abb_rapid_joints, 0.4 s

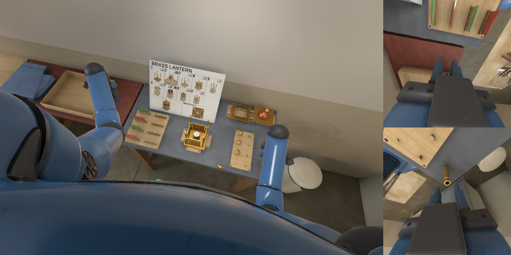R joints 3 2 93 -14 -104 -59, 409 -285 113, -18 -22 -96, 80 -60 -1, 34. L joints 38 30 67 0 -96 -128, 499 543 177, 0 0 -100, -100 0 0, 22. Torso joints 815. Base. Camera 90 16 940, 43 12 -89, 26 -97 0
T_ROB_R: MoveAbsJ [3.3,1.9,93.0,-13.6,-104.2,-58.5], vmax, fine, tool0;
T_ROB_R: g_MoveTo 33.9;
T_ROB_L: MoveAbsJ [37.9,29.7,66.5,-0.3,-96.2,-128.0], vmax, fine, tool0;
T_ROB_L: g_MoveTo 21.7;
Set_torso [814.6];
Set_base [0.0,0.0,0.0];

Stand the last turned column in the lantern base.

T_ROB_R: MoveAbsJ [13.7,-3.8,101.3,0.8,-97.0,-62.2], vmax, fine, tool0;
Set_base [-0.1,0.0,0.0];
